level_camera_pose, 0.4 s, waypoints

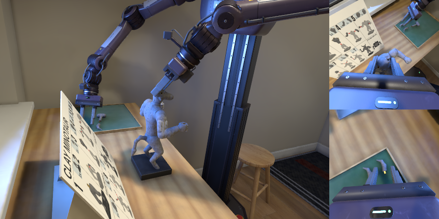R -319 437 915, 0 87 -49, -100 0 1, 37. L -5 191 662, -58 81 13, 31 7 95, 39. Base. Camera 474, 3 36 93, 100 -8 0
R420609479500587451400500501037 L499548415442581513531507595039 B500500500

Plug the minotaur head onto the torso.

R420613477500587451400500501037 L499548415442581513531507595052
